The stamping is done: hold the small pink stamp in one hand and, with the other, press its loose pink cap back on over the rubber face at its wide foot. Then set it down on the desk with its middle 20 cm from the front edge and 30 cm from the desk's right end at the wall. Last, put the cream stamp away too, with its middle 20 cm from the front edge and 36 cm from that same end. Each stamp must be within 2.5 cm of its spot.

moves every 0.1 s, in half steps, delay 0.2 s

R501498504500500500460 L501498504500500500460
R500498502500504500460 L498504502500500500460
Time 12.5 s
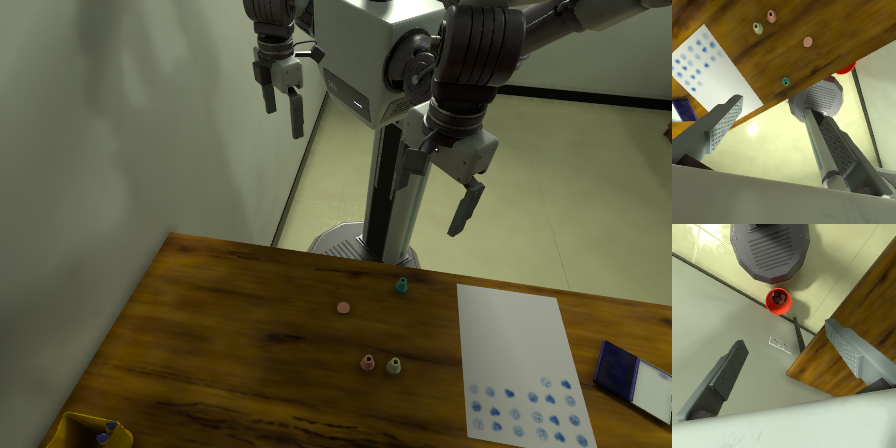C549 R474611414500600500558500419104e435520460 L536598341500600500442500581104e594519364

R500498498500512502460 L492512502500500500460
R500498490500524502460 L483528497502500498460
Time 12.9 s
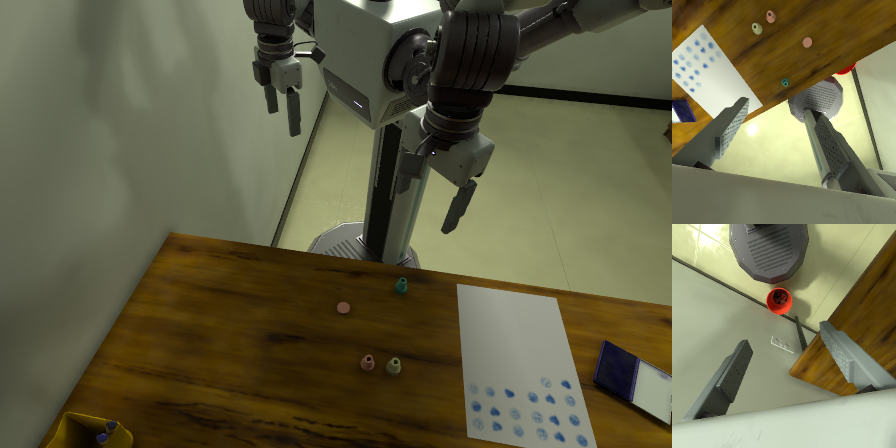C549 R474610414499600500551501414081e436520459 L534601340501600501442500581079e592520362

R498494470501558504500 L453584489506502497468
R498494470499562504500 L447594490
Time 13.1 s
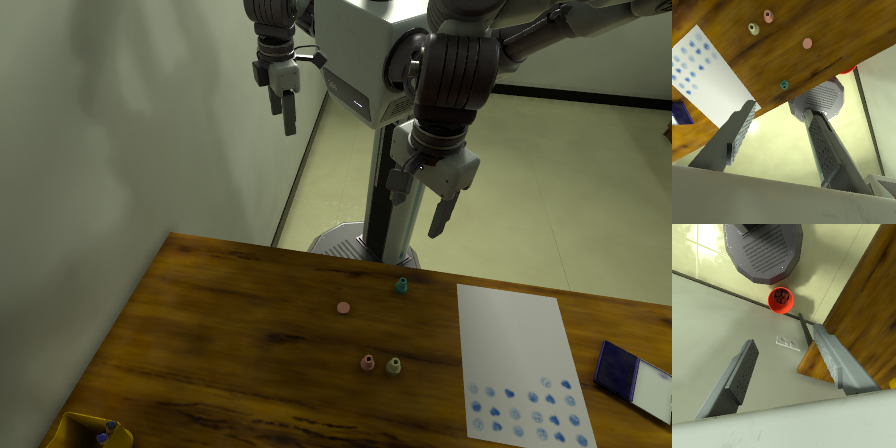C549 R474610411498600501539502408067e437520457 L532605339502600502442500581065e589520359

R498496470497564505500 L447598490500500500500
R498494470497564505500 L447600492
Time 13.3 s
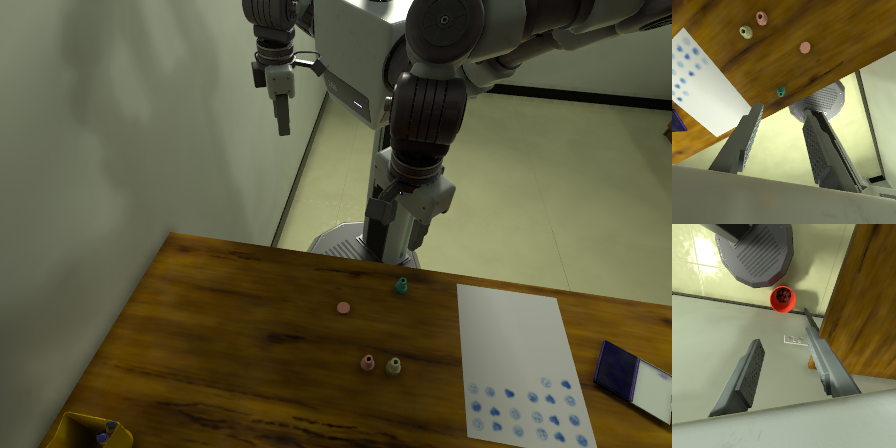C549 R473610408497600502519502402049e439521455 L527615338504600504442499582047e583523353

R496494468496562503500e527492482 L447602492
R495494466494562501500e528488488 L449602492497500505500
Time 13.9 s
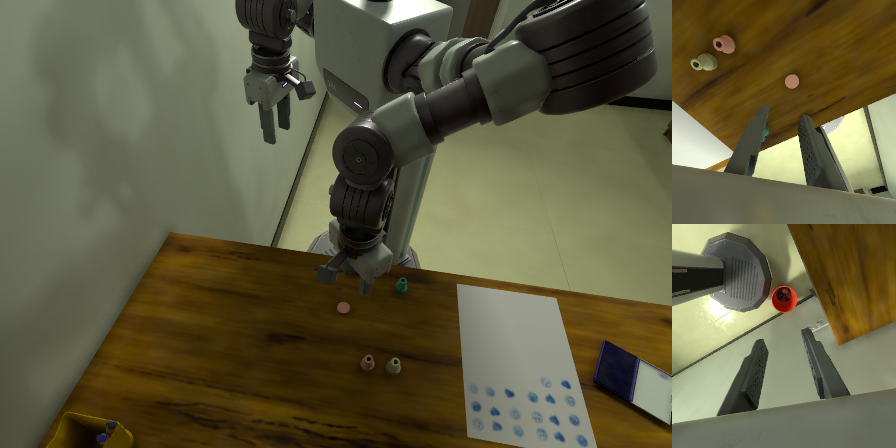C549 R472608396495600501447498415044e445521448 L510649334502600502442500582038e556537334

R493494465491562498500e514500489 L486538501
R495494466493558497500e516498489 L492518502
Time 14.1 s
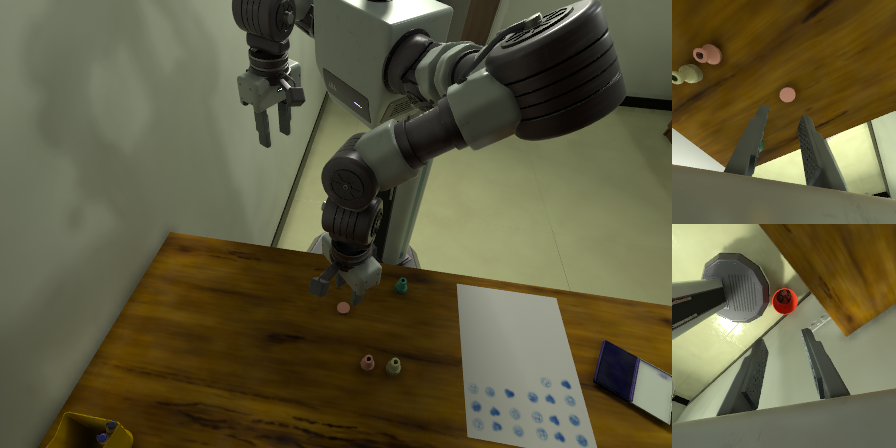C549 R471608392496600499430496429044e445522446 L508656334501600501442500582038e551541331

R496492470493552497500e508504488
R495494476493542495500
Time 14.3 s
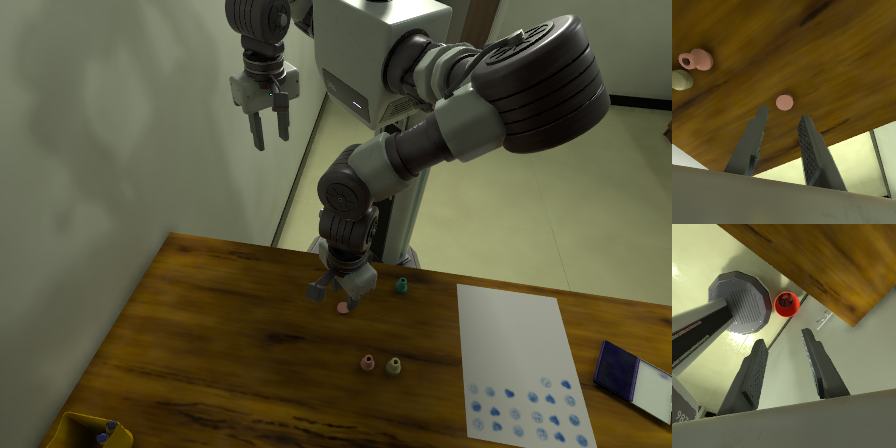C549 R471607388497600497416496445044e447521445 L507659334501600500442500582038e550543330

R495496485495530497500
R497498493498516498500
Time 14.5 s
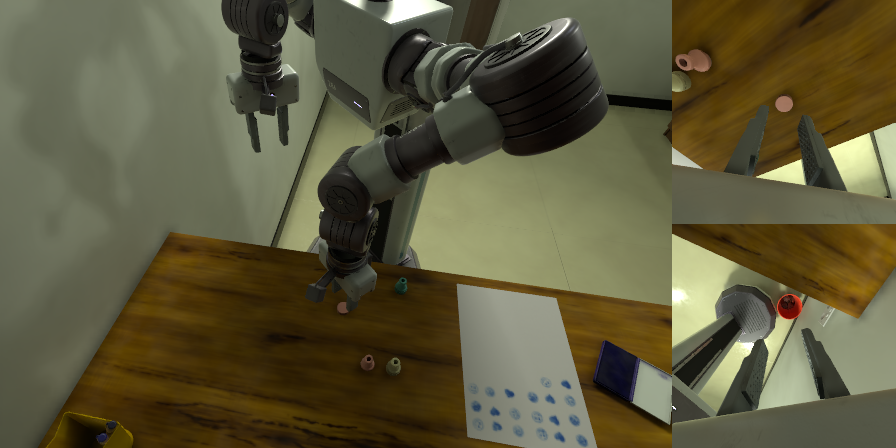C549 R470607385497600496410496457044e448522445 L507659334500600500442500582038e550543330

R500498498498506500500
hold
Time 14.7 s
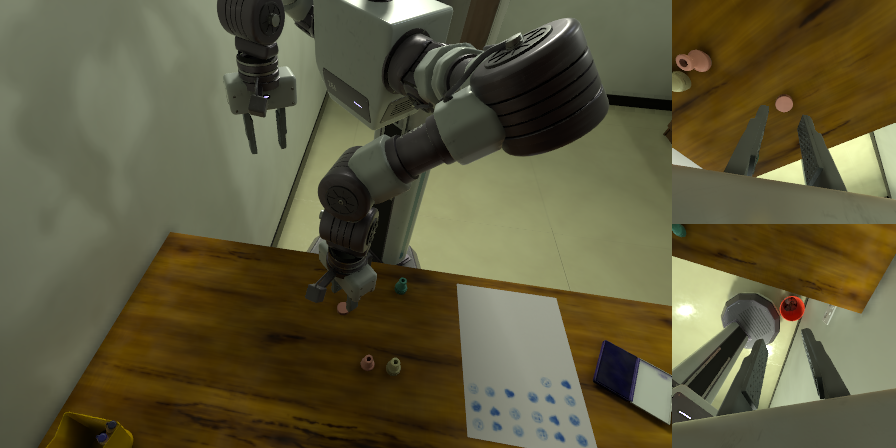C549 R469607384498600495406497466044e447523444 L507659334500600500442500582038e550543330

hold
hold
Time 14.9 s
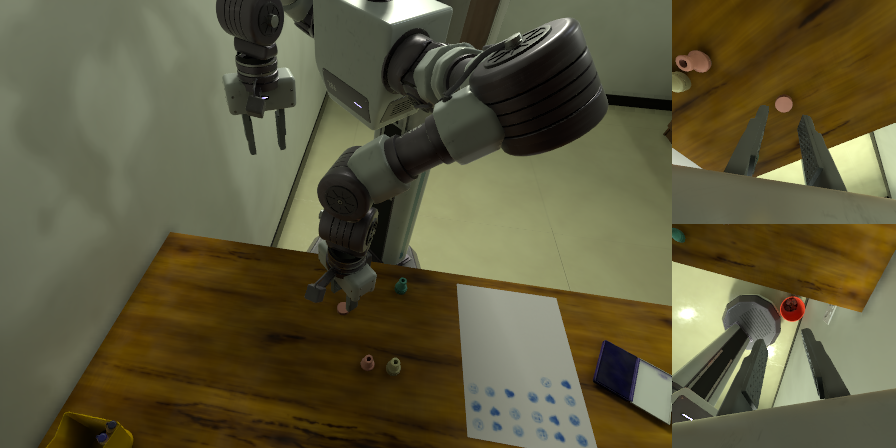C549 R470607383498600495406496467044e447523444 L507659334500600500442500582038e550543330

R501500504
hold
L501498504
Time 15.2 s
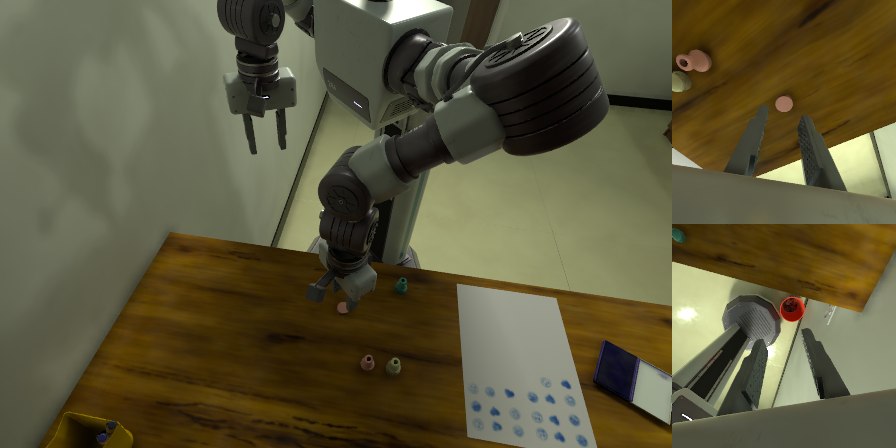C549 R470607383498600495406496467044e447523444 L507659334500600500442500582038e550543330

L501496506
hold
hold
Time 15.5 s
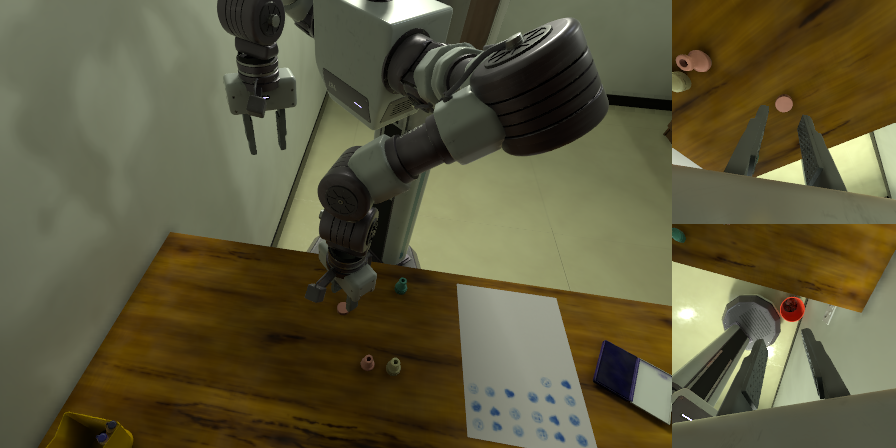C549 R470607383498600495406496467044e447523444 L507659334500600500442500582038e550543330

L500498502
hold
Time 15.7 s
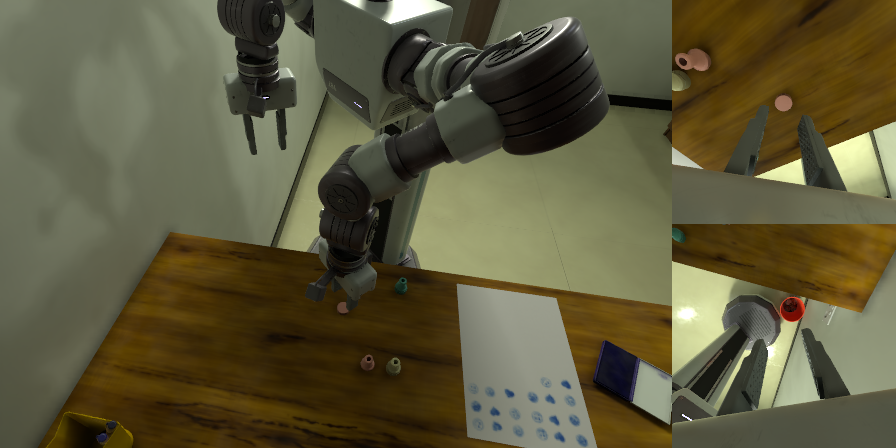C549 R470607383498600495406496467044e447523444 L507658334500600500442500582038e550543330

L500500502
L500506502
L500516502
L500528500
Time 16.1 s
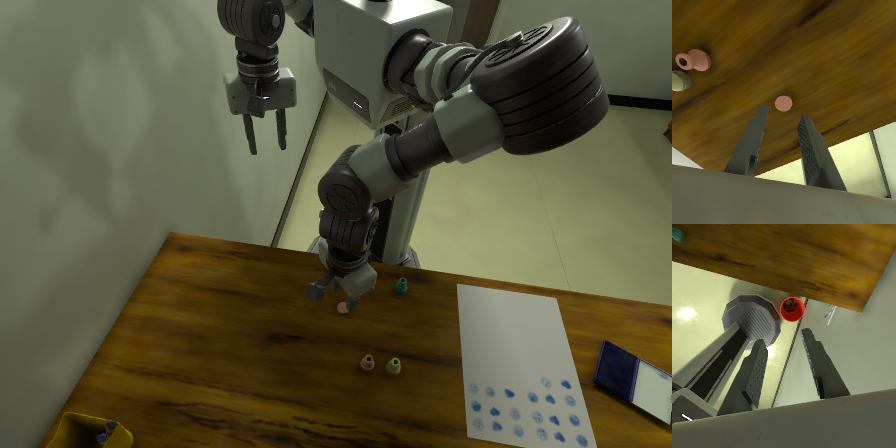C549 R470607383498600495406496467044e447523444 L507659334500600500442500582038e550543330

L500536500500498500500
L500536502
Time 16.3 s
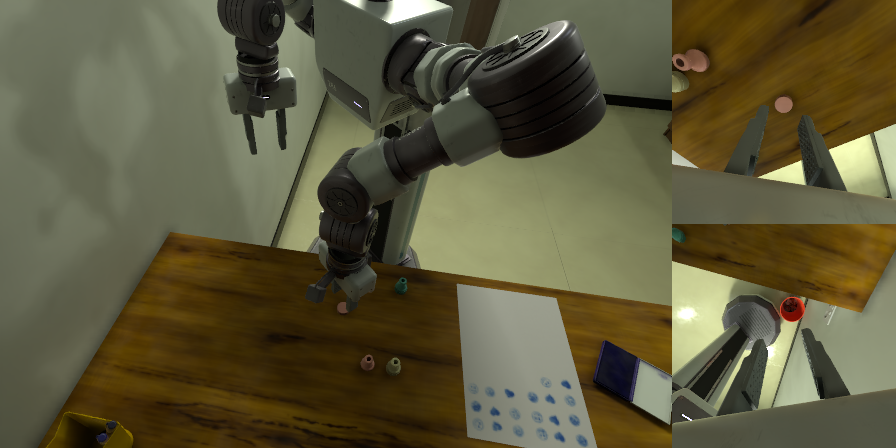C549 R470607383498600495406496467044e447523444 L507661334500600500442500582038e549545329

L500530502
L500524502
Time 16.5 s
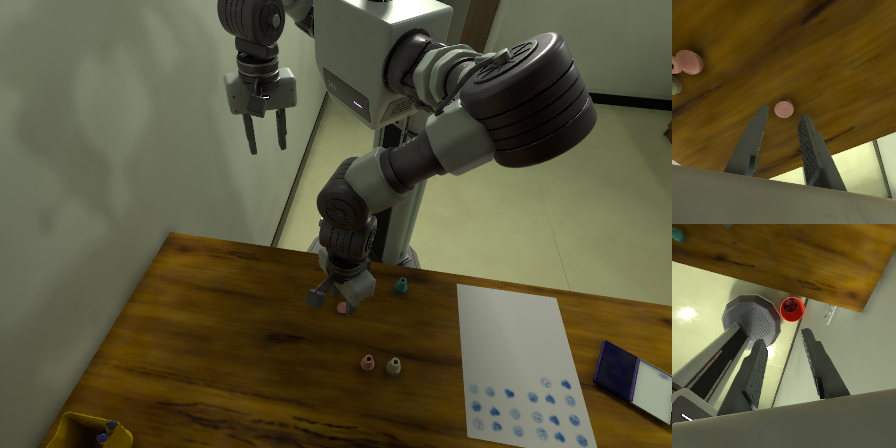C549 R470607383498600495406496467044e447523444 L507664334500600500442500581038e548546329

L501516504
L501508504
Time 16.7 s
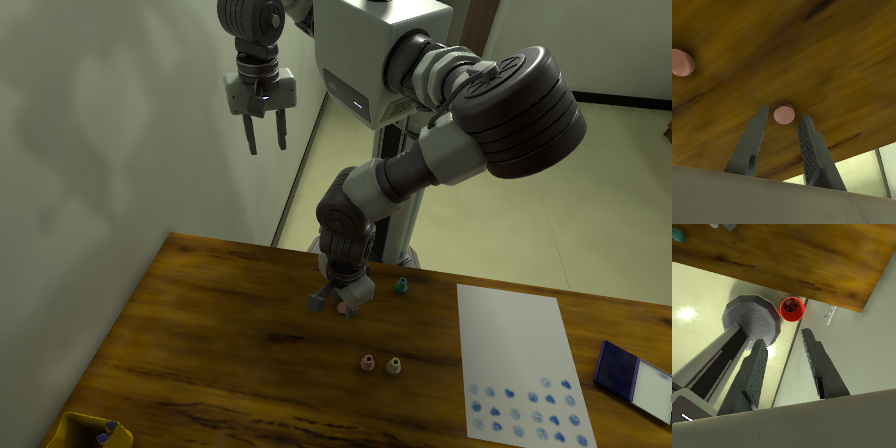C549 R470607383498600495406496467044e447523444 L507668333500600500441500581038e546550328

hold
hold
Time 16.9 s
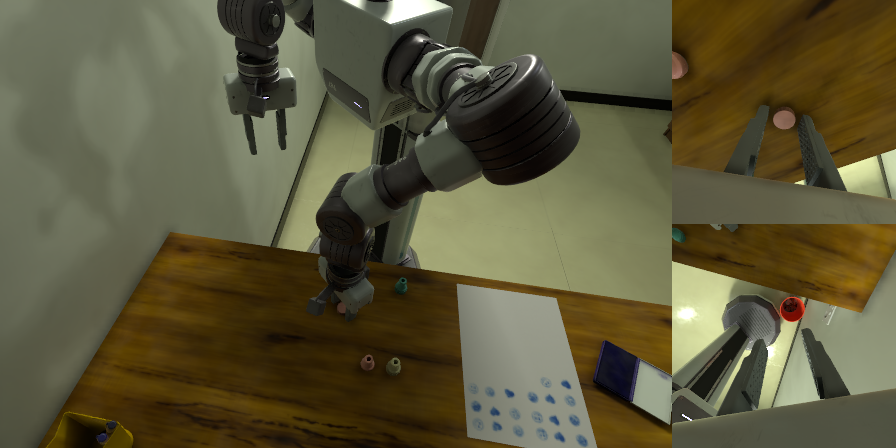C549 R470607383498600495406496467044e447523444 L507670334500600500441500581038e545550327

L500496502498500500482
hold
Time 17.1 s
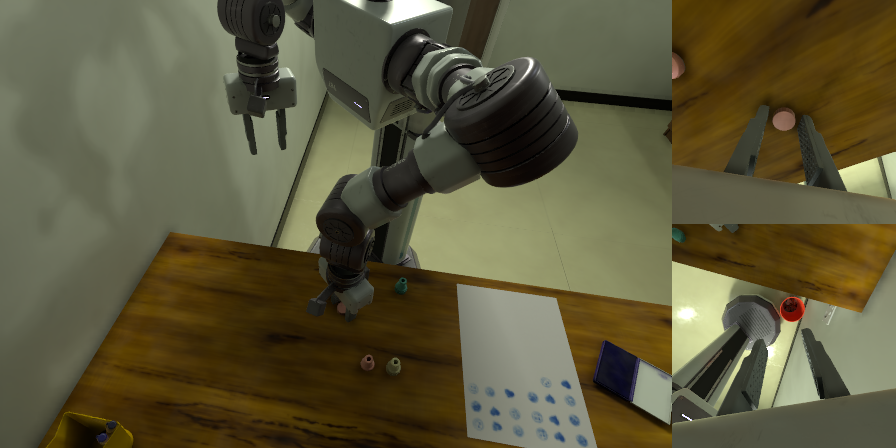C549 R470607383498600495406496467044e447523444 L507670334500600500441500581038e545550327

hold
hold
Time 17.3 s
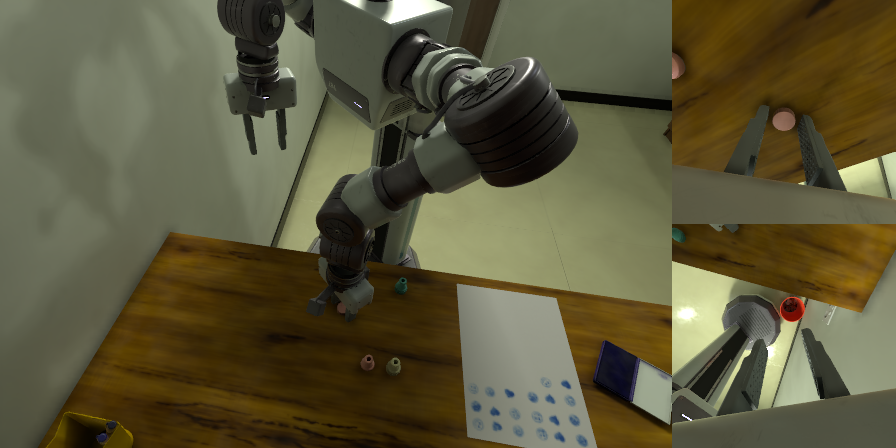C549 R470607383498600495406496467044e447523444 L507670333500600500441500581033e545550327

hold
hold
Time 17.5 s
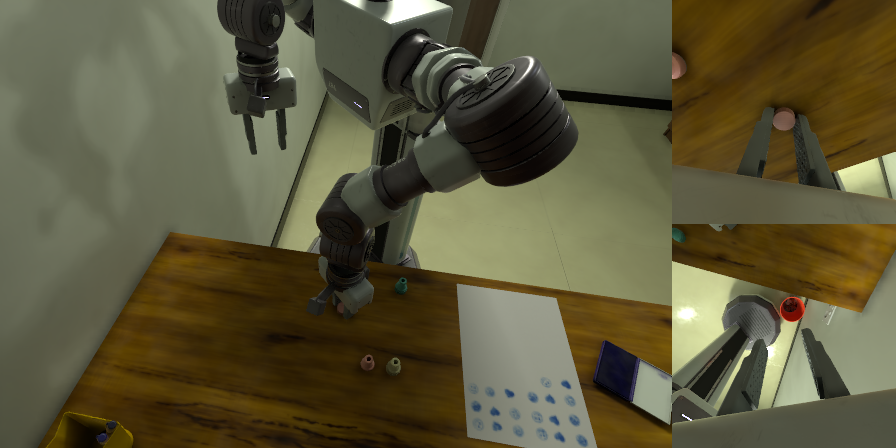C549 R470607383498600495406496467044e447523444 L507670334500600499441501581025e545550327

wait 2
R500498500500508498500 L501488504
R497496496499518496500 L499476504500500502500
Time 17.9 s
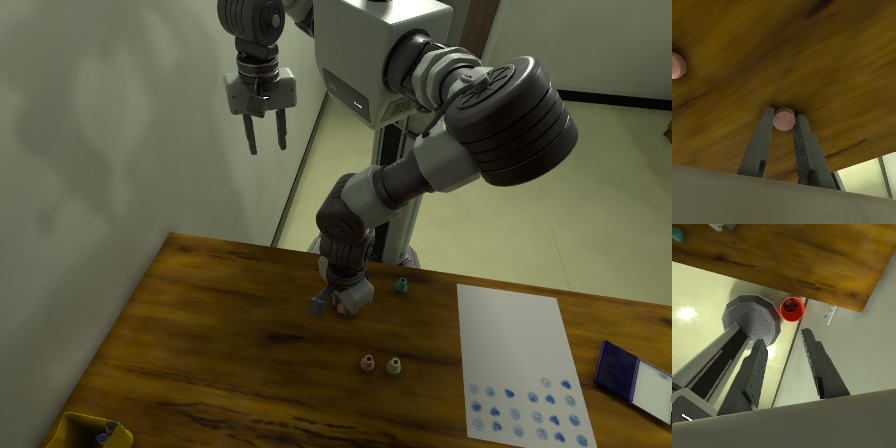C549 R470607383498600495406496467044e447523444 L507670334500600499441501581025e545550327

R496494491498534492500 L491458504503498507500
R495492485498546490500 L478440504505496515500
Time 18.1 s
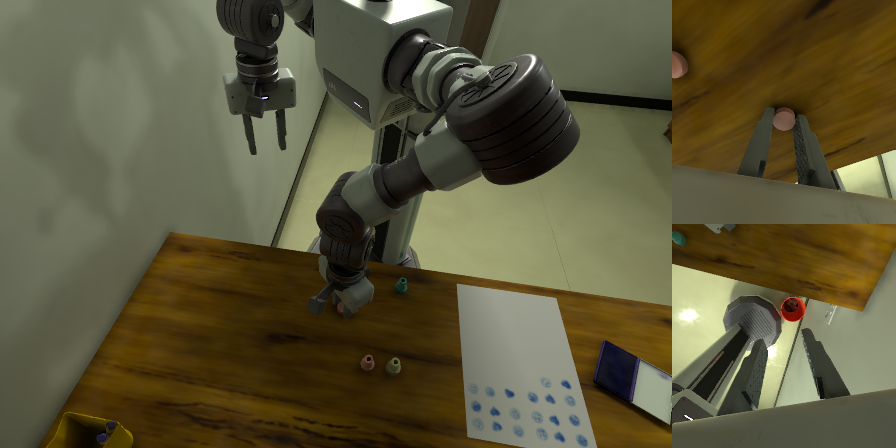C549 R470607383498600495405497470044e447523444 L507669334500600500441500581025e545550327

R493492477498556488500e499506494 L459428508507492527500
R493492473497560486500e499506494 L443424509511488537500
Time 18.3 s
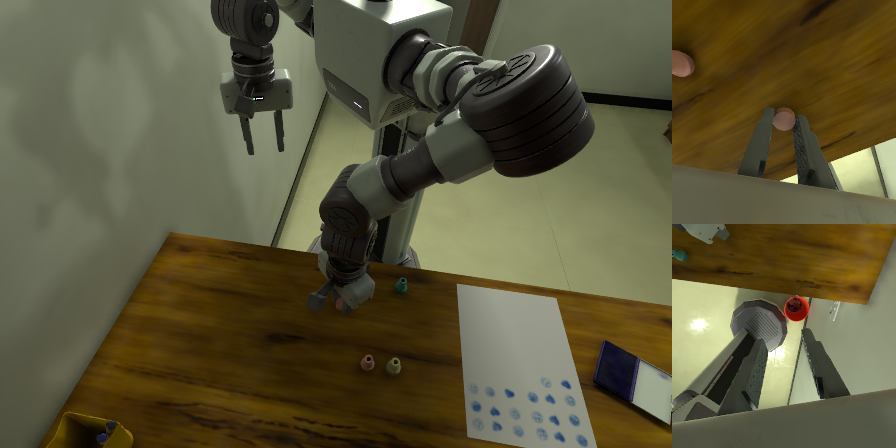C549 R469606381501600494401501488044e445525443 L504662334495600501440496580025e552546329

R490492469495562487500 L432422509512488542500
R490494467495562485500 L431424509513488546500
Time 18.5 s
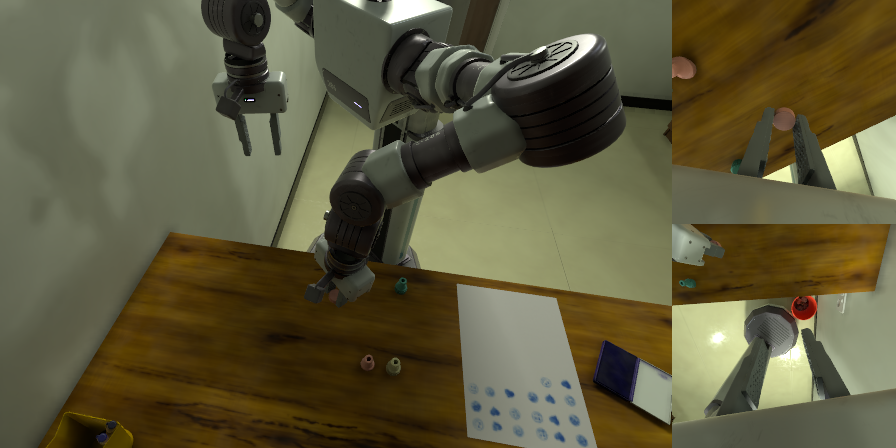C549 R468605379504600493400504504044e446525442 L500657335486599503439488578025e556546329

R487492466497562484500 L429426512513486546500
R487492464497562482500 L429428512515484546500
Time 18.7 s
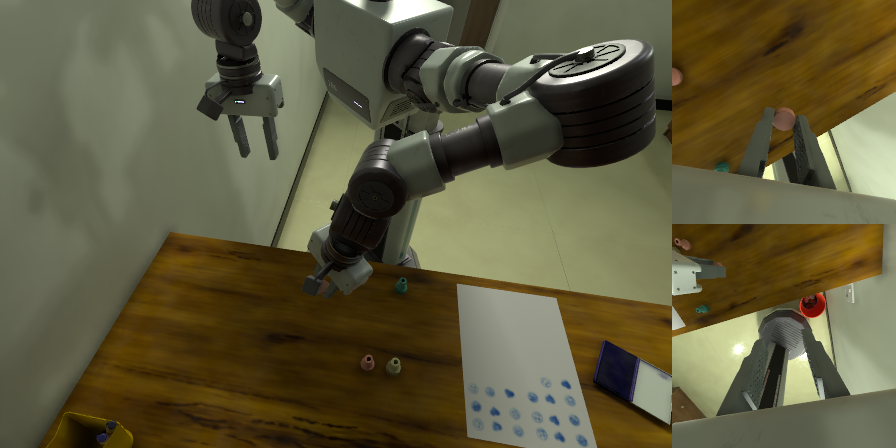C549 R467604374508599490406511531044e444527442 L492647335466594508439472574025e570548330

R488494462497562482500 L429428510515486546500
R488494460494562481500e492518491 L428426508515486546500
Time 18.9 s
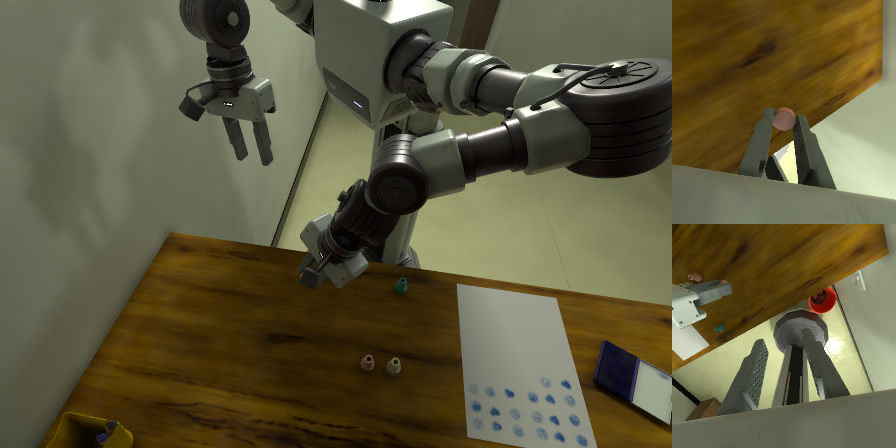C549 R465604370512598487416517551044e442530440 L484639336451587510440458568025e577553331

R487492456496560478500e494516491 L428426508515484546500
R487490454496560478500 L429426510515484544500
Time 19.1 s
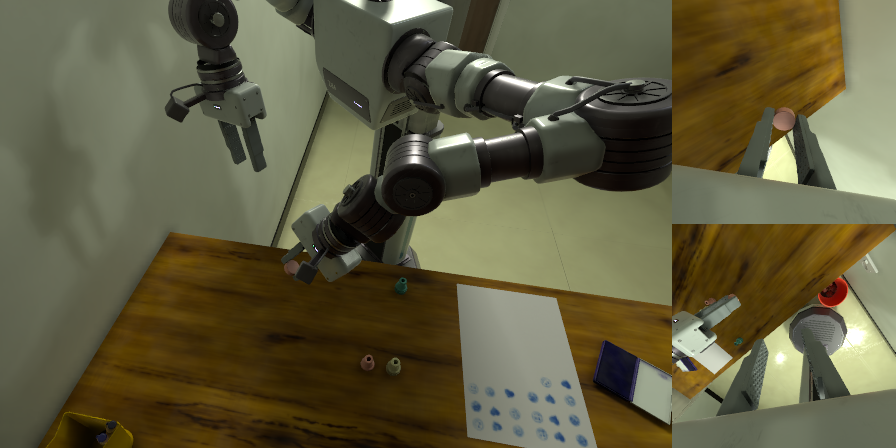C549 R464603365515597483431523568044e441532439 L477632337437577512445445563025e581558331

R487492452495560476500 L430426508515484544500
R486494450495558474500 L432428505515482544500
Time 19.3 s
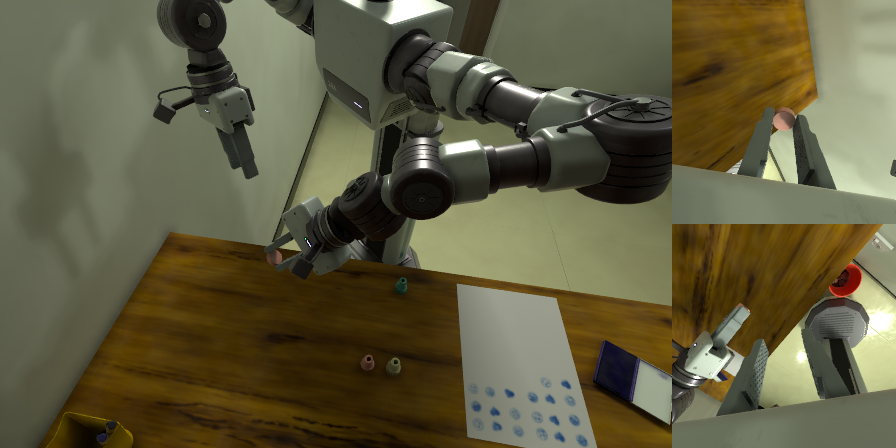C549 R463602360518596478449529581044e440534438 L469625337426566512451434557025e584561331

R483494446494556471500 L440434506514484540500
R485494446494554471500 L452444505511486535500
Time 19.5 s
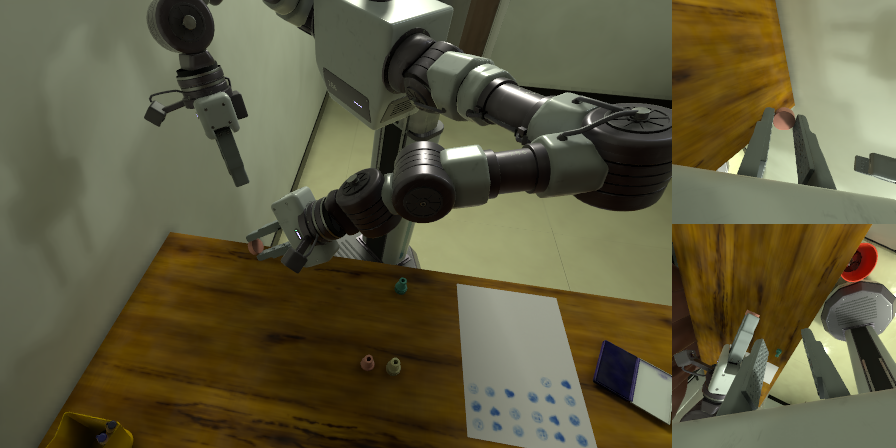C549 R461602355522594472470533589044e439537437 L462617338416553510458424550025e584564330

R484494450497550472500 L466460505507490525500
R487494456497542474500 L480474504503494516500
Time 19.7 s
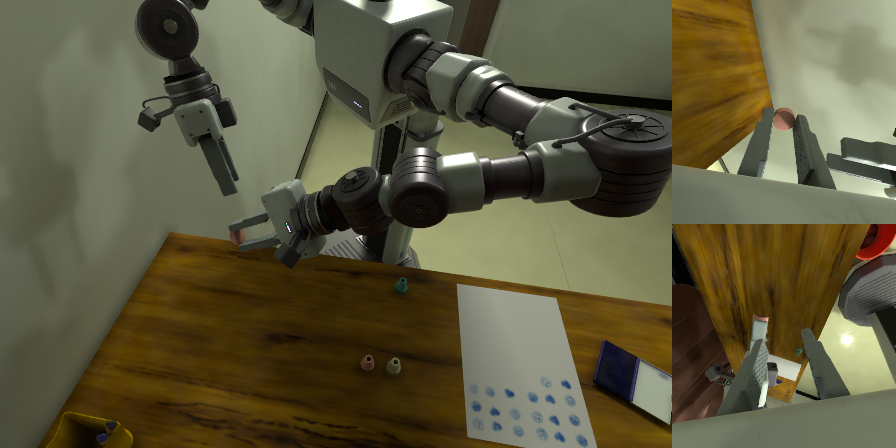C549 R459601349526591466492537593044e437541435 L457611338410542508465417545025e583565330

R492494467496530480500 L491486504502498508500
R496496480498518488500
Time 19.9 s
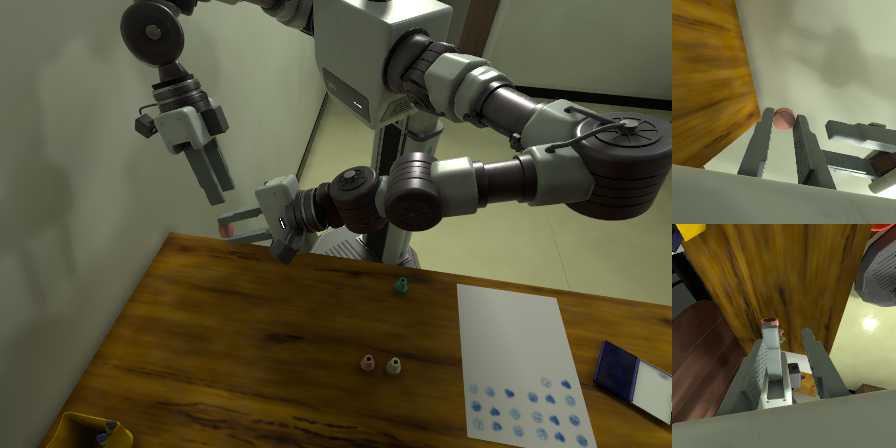C549 R458601345528589463506537593044e437543434 L455609338407537506469415543025e582565329

R499496494497508494500
R500498502
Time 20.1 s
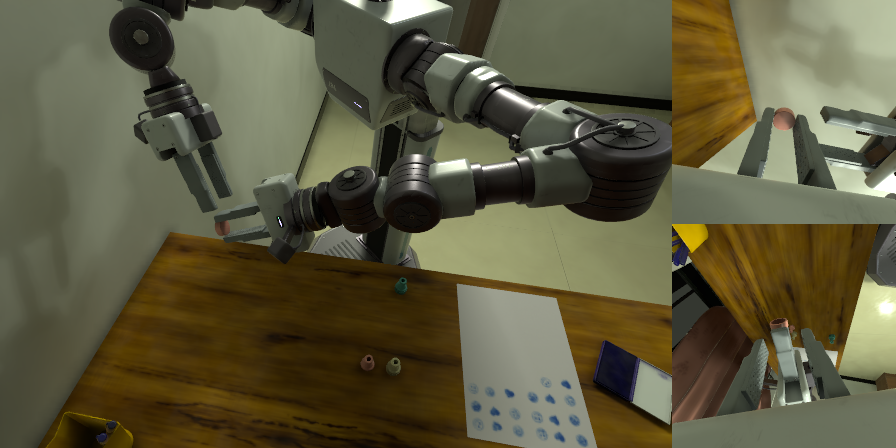C549 R457601341530586459519537591044e437546433 L454608338407535506470414542025e582565329

hold
R501498504500500500500
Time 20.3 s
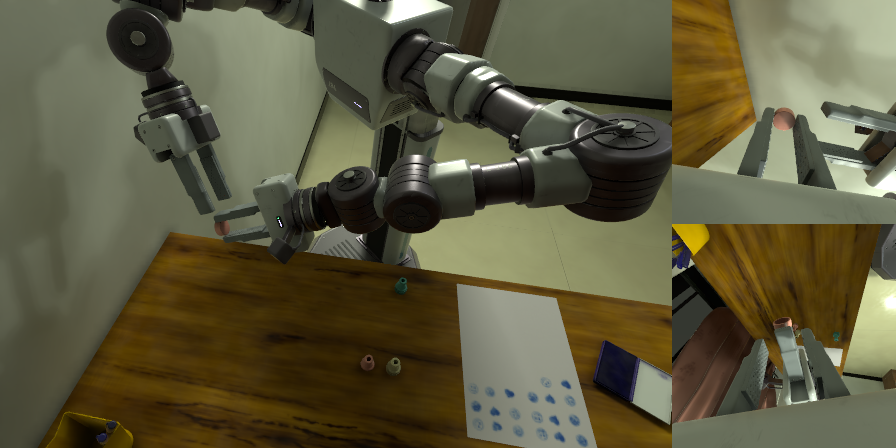C549 R457601340530585458520538590044e437546433 L454608338407535506471414542025e582565329

hold
hold
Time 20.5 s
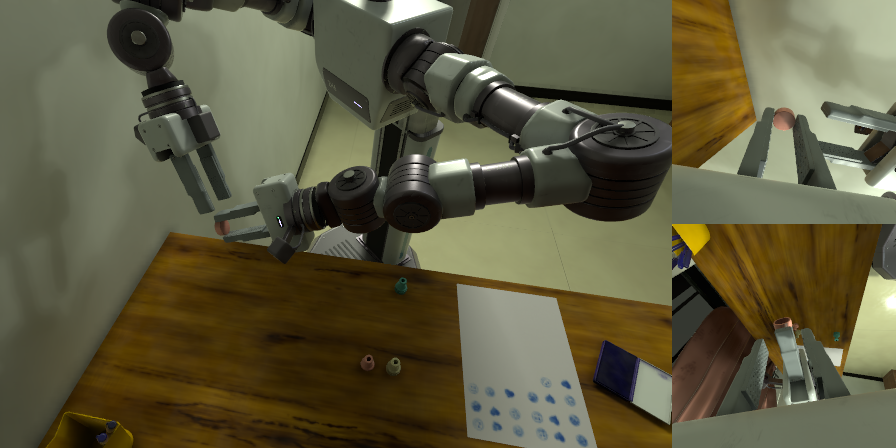C549 R457601341530585458520538590044e436547433 L454608338407535506470414542025e582565329

R504506501
R506514499
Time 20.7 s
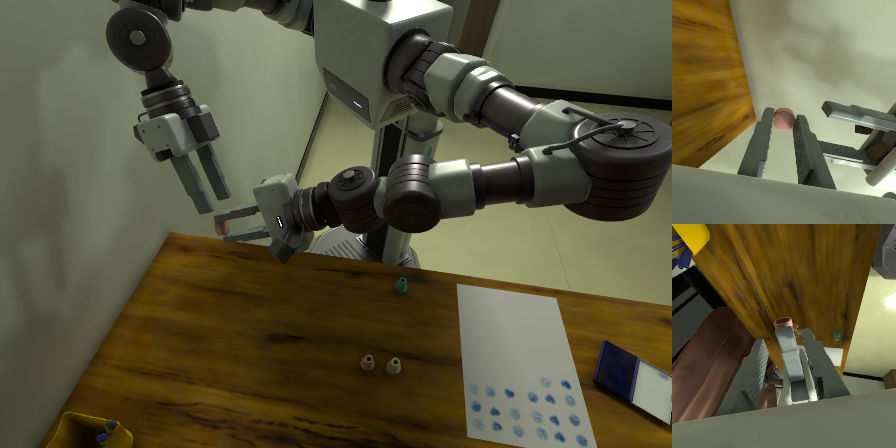C549 R457601340530585458520538590044e437546433 L454608338407535506470414542025e582565329

R509524492
R512530488
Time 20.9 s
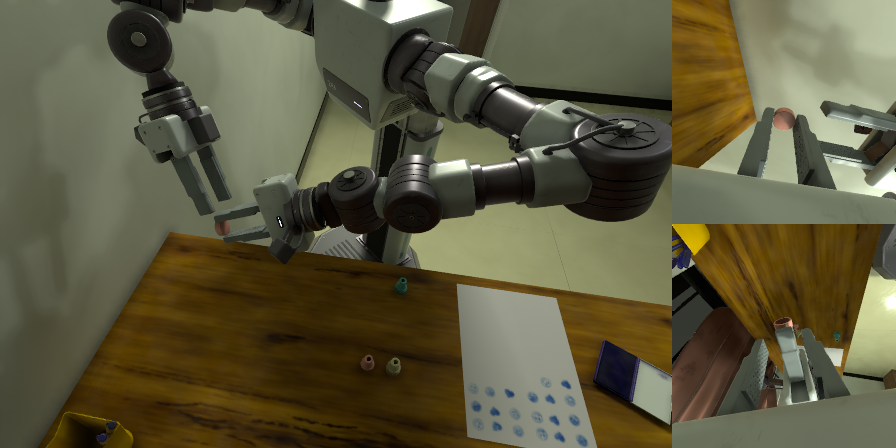C549 R457601340530585458520538590044e437547433 L454608338407535506470414542025e582565329

R513534485500500502500
R514534487
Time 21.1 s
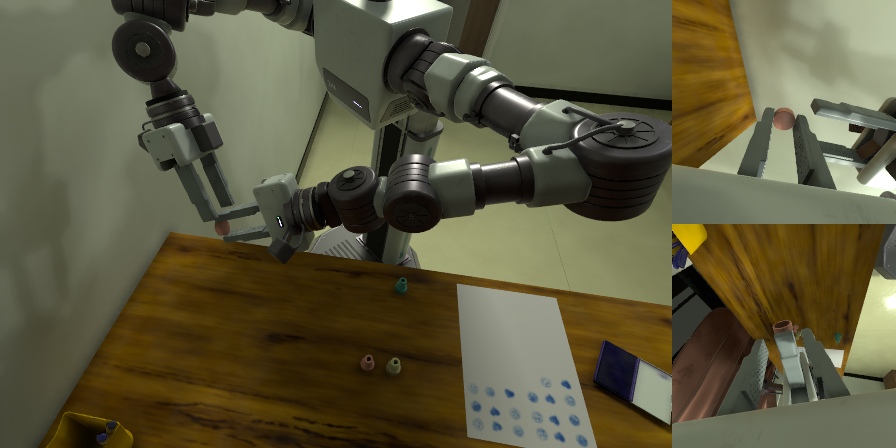C549 R458604339530585458520538590044e437548432 L454608338407535506470414542025e582565329

R513526491
R507518497 L501496504
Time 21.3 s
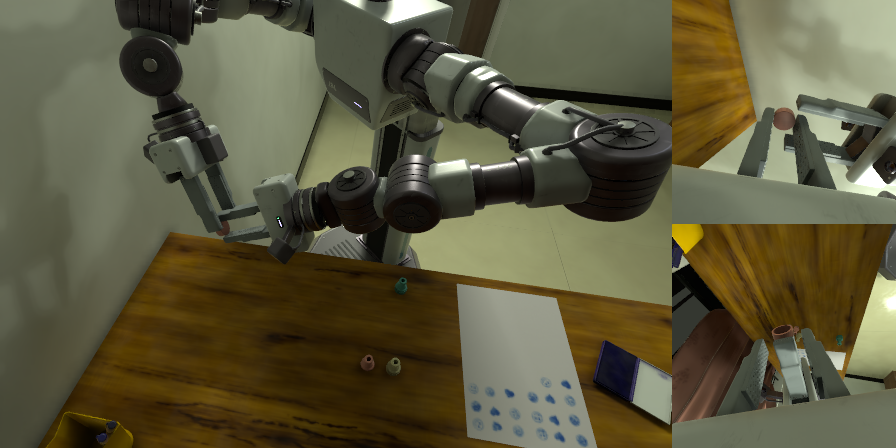C549 R459608337530586458520537591044e438550430 L454608338407535506470414542025e582565329

R502508500
hold
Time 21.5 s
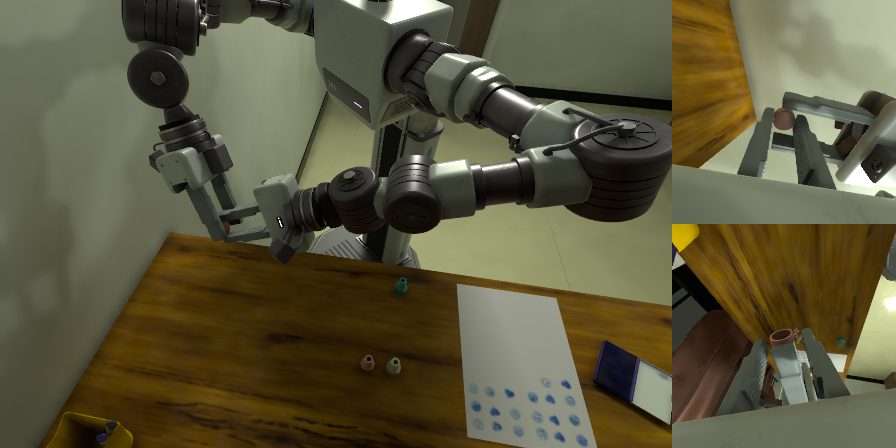C549 R461611335529586458520537591044e439553428 L454608338407535506470414542025e582565329

hold
R503498506500500500473
